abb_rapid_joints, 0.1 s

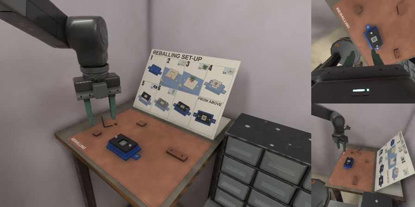R joints -53 29 87 0 64 150, 393 334 144, 0 0 -100, 99 -11 0, 50. Torso joints 395. Base. Camera 276 -117 402, 50 75 -44, 83 -55 0
MoveAbsJ [-53.1,29.1,87.3,-0.3,63.6,149.7], vmax, fine, tool0;
g_MoveTo 50.1;
Set_torso [394.5];
Set_base [0.0,0.0,0.0];

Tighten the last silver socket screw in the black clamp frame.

Stop;
